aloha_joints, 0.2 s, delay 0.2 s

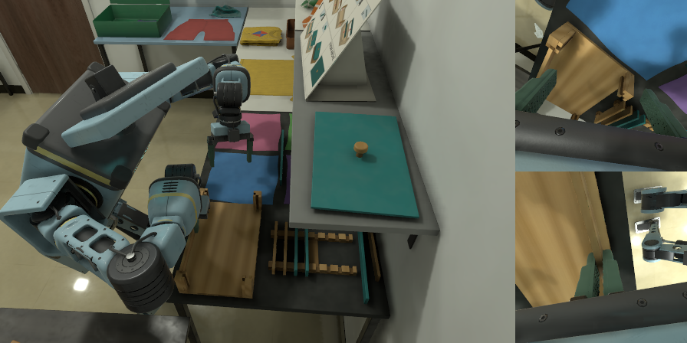R joints 140 34 -100 136 99 -80 8, 337 -110 76, 0 -1 -100, -100 -5 0, 7. L joints 127 43 -75 123 -76 84 -160, 415 97 165, 0 -34 -94, 88 44 -15, 110. Torso joints 306. Base. Camera 631 -701 910, -12 71 -70, 99 14 -3
[2.214, 0.748, -1.301, 2.145, -1.318, 1.466, -2.796, 1.00, 2.435, 0.585, -1.751, 2.378, 1.719, -1.399, 0.140, 0.06, 0.306, 0.000, 0.000, 0.000]

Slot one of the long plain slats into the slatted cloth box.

[2.214, 0.748, -1.301, 2.145, -1.318, 1.466, -2.796, 1.00, 2.413, 0.582, -1.768, 2.380, 1.684, -1.390, 0.148, 0.00, 0.306, 0.000, 0.000, 0.000]
